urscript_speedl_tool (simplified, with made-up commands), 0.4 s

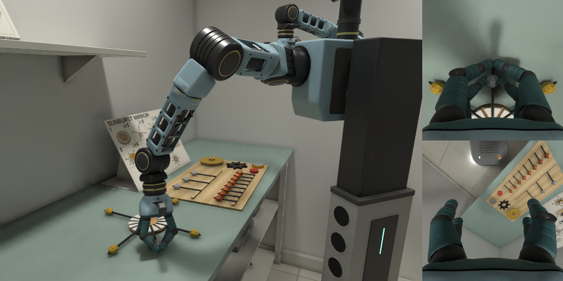R 283 20 1196, 0 100 0, -93 0 -36, 112, tips 19 -66 131, 19 66 131, -19 66 131, -19 -66 131. L -130 443 676, 7 98 -20, -93 0 -36, 0, tips 19 8 129, 19 -5 127, -19 -16 131, -19 17 131. Base. Camera 464, 0 24 97, 100 -1 0

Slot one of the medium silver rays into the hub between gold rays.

right: speedl(in_tool([0.000, 0.000, 0.000, 0.00, 0.00, 0.00]), a=5)
right: rq_move(0)
right: set_thumb([0.000, 0.000, 0.000])
right: set_index([0.000, 0.000, 0.000])
right: set_middle([0.000, 0.000, 0.000])
right: set_ring([0.000, 0.000, 0.000])
left: speedl(in_tool([0.000, 0.000, 0.000, 0.00, 0.00, 0.00]), a=5)
left: rq_move(193)
left: set_thumb([0.000, 0.028, 0.007])
left: set_index([0.000, -0.039, 0.008])
left: set_middle([0.000, -0.044, 0.010])
left: set_ring([0.000, 0.042, 0.010])
set_base([0.000, 0.000, 0.000])
